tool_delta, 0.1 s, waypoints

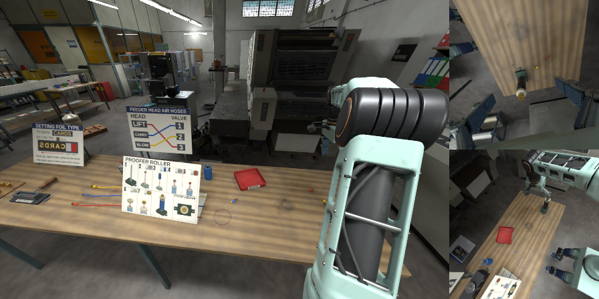R 454 399 490, 25 96 -9, 11 6 99, 138. Base. Camera 730, 0 56 83, 100 0 0

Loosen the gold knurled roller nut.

R445484537501512538500 B500500500
